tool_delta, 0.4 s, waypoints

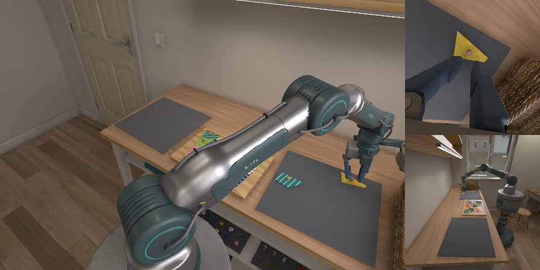R 577 681 603, 15 99 -6, 89 -16 -42, 22. Base. Camera 1580, 0 62 78, 100 1 0

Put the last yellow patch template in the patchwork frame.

R521494532500500501500
